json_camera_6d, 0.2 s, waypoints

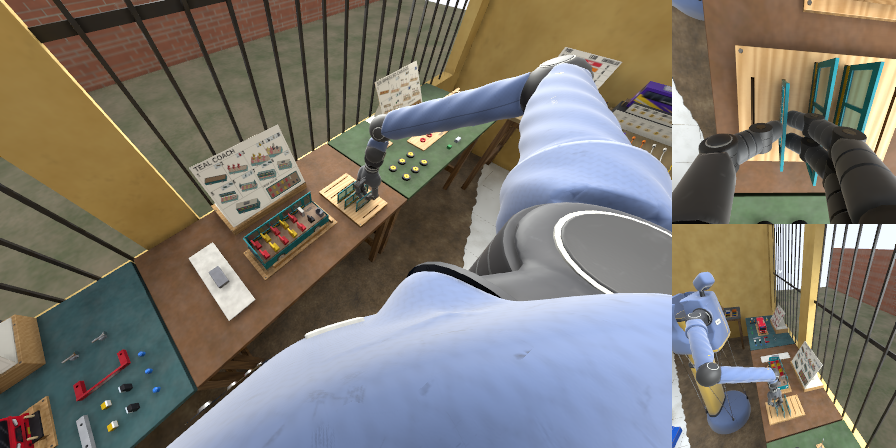R 139 -135 1071, -4 51 86, -69 -63 34, 0, tips 0 -12 176, 15 10 178, -15 10 178. Base. Head -27 57. Camera 917, 0 -55 -84
{"arm": {"position": [0.139, -0.135, 1.071], "rotation": [-0.719, 0.583, -0.378, -0.694, -0.632, 0.345], "gripper": 0.000, "thumb": [0.000, -0.012, 0.176], "index": [0.015, 0.010, 0.178], "middle": [-0.015, 0.010, 0.178]}, "base": [0.000, 0.000, 0.000], "head": [-0.479, 0.987]}

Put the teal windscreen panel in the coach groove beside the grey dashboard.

{"arm": {"position": [0.139, -0.153, 1.045], "rotation": [-0.719, 0.583, -0.378, -0.694, -0.633, 0.344], "gripper": 0.000, "thumb": [0.000, -0.001, 0.171], "index": [0.015, 0.003, 0.175], "middle": [-0.015, 0.003, 0.175]}, "base": [0.000, 0.000, 0.000], "head": [-0.479, 0.986]}
